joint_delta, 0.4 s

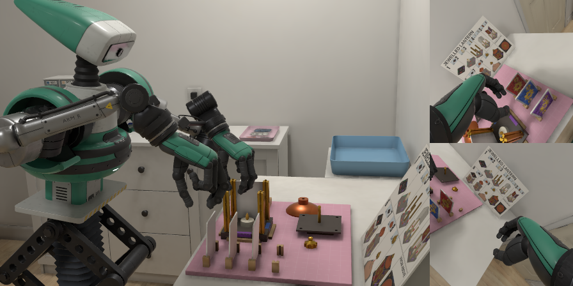R joints 76 95 -51 122 92 -68 14, 441 -345 264, 0 0 -100, 97 26 0, 24, tips 15 27 124, 23 66 125, 6 66 125, -10 40 66, -22 39 60. L joints 65 24 -58 122 39 -99 52, 436 -24 180, 0 0 -100, -93 37 0, 24, tips 15 -27 125, 24 -66 125, 7 -67 125, -10 -41 66, -22 -39 60. Torso joints 242. Base. Camera 700 -1192 585, -25 94 -24, 97 25 -4

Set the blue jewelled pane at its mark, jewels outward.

R501500502500501498500501t500500500i501500500m500500500r500500500l500500500 L565361385387421398741500t500501500i500500500m500500499r500500500l500500500 T499 B500500500
